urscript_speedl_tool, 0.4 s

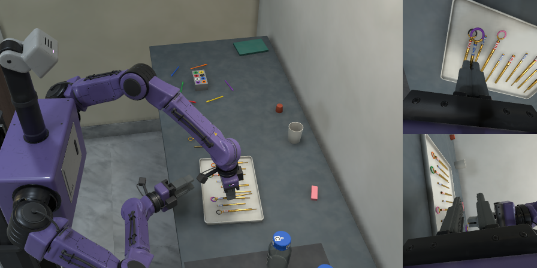R -46 1264 1100, 81 0 59, 0 -100 1, 26. L 92 1277 1059, 11 99 2, -19 0 98, 4. Camera 1364, 0 69 73, 100 0 0

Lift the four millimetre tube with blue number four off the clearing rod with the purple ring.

speedl(in_tool([0.000, 0.000, 0.000, 0.00, 0.00, 0.00]), a=5) # right
rq_move(183) # right
speedl(in_tool([0.049, 0.177, -0.046, -0.07, 0.00, -0.71]), a=5) # left
rq_move(255) # left
